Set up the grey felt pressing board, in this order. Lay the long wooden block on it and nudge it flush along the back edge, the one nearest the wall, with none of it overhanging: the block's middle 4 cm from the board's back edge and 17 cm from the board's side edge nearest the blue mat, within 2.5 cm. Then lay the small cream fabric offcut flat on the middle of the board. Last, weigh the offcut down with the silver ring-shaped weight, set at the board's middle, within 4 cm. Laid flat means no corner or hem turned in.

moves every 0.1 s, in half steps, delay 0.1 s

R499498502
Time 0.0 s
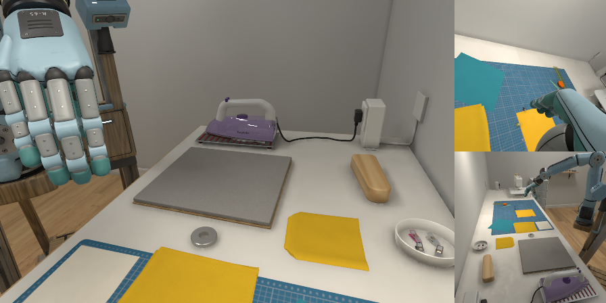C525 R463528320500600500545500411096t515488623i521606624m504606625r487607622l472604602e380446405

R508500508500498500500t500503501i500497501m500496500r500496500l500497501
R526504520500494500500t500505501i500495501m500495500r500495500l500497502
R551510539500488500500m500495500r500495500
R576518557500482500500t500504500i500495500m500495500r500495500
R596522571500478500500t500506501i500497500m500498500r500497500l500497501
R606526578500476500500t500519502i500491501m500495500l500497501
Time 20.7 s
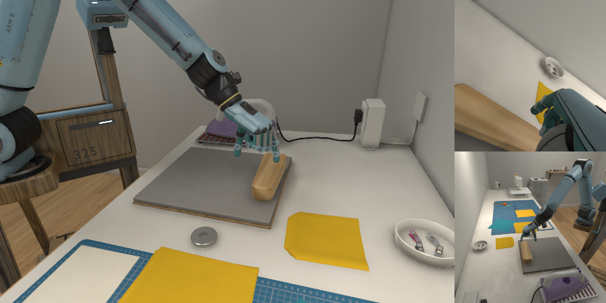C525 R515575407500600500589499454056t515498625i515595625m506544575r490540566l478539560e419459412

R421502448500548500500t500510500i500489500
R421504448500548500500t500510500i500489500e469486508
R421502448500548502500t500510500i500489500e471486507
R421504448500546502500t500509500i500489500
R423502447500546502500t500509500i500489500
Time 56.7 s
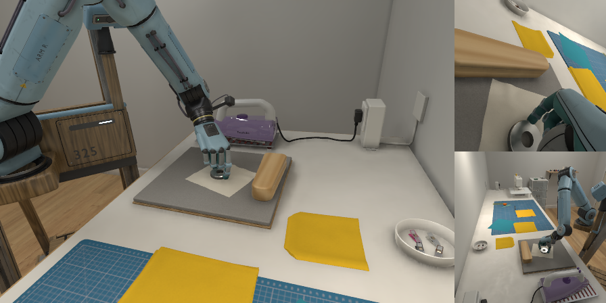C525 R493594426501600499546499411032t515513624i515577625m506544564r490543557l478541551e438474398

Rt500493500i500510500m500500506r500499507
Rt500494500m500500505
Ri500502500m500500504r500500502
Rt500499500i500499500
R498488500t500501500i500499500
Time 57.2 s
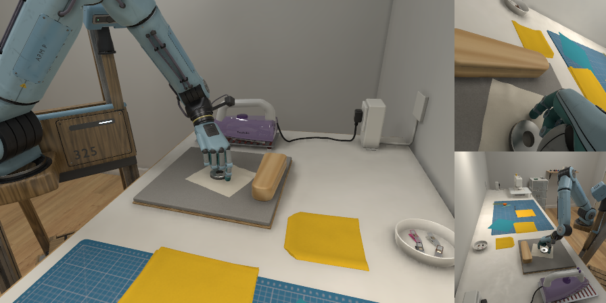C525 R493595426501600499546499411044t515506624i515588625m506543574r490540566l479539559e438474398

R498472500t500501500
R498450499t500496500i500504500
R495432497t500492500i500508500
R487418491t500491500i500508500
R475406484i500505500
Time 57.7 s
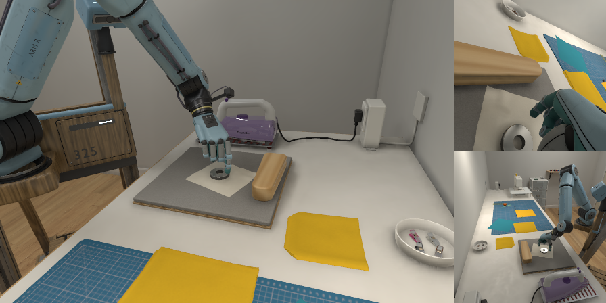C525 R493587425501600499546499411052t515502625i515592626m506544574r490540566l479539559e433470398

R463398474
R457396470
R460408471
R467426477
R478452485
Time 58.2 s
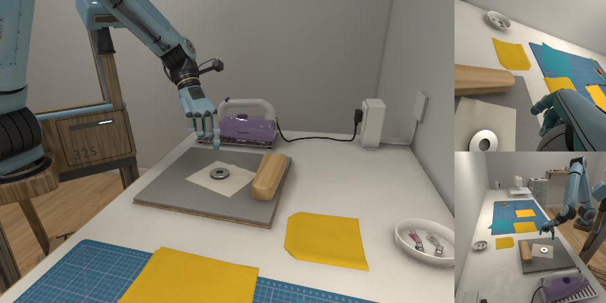C525 R486567420501600499546499411057t515497624i515596625m506544574r490540566l479539559e413457397

R488474493
R493490498
hold
hold
hold
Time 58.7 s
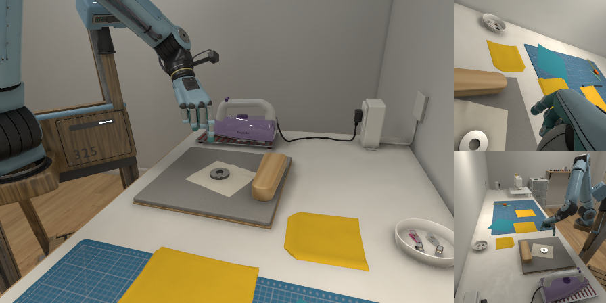C525 R484562418501600499546499411057t515497624i515596626m506544574r490540566l479539559e406454398

hold
hold
hold
hold
hold
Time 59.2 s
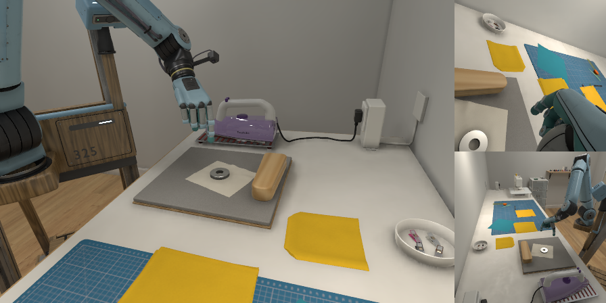C525 R484562418501600499546499411057t515497624i515596626m506544574r490540566l479539559e406454398

done
